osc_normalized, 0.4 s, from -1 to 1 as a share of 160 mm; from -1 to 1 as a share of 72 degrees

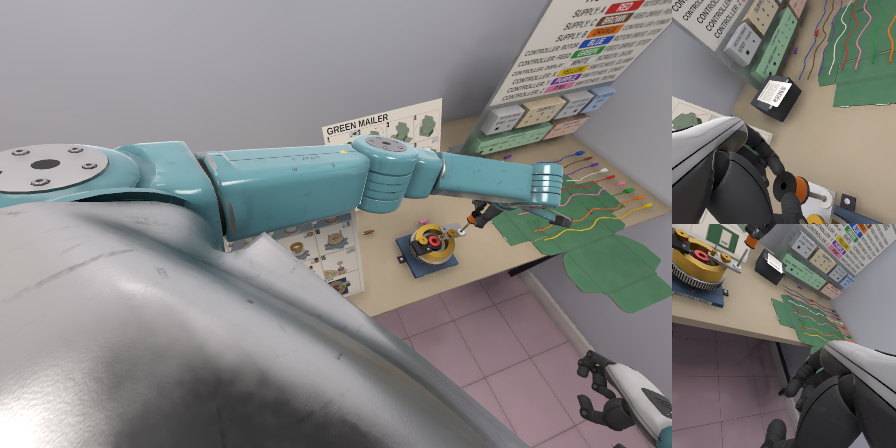R 340 -330 162, 0 0 -100, 98 20 0, 16, tips 16 25 107, 17 69 107, 6 43 74. L 574 -37 178, -11 1 -99, -94 -33 10, 13, tips 17 -27 106, 17 -66 108, 6 -44 66. Base. Head 39 58. Camera 86 43 673, 41 33 -85, 63 -78 0

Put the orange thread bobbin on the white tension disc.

[0.000, 0.000, 0.000, 0.000, 0.000, 0.000, 0.67, 0.000, 0.000, 0.000, 0.000, 0.000, 0.000, 0.000, 0.000, 0.000, -0.002, -0.001, -0.127, 0.002, 0.003, 0.000, 0.79, 0.000, 0.000, 0.000, 0.000, 0.000, 0.000, 0.000, 0.000, 0.000, 0.000, 0.000, 0.000, 0.000, 0.000]
